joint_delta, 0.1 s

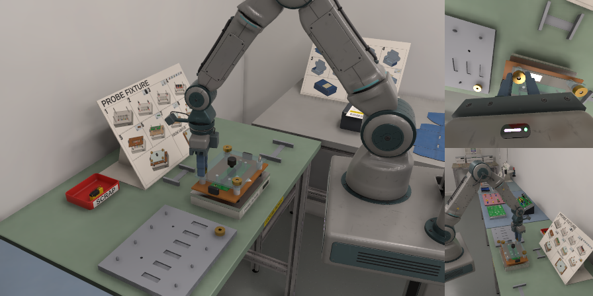R joints 5 33 3 115 -3 32 -6, 516 -18 112, 0 0 -100, 11 -99 0, 27. Torso joints 611. Base. Camera 204 920 725, 23 -84 -48, -96 -26 0

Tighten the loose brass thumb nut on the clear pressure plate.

R431502416499583499743494 B500500500
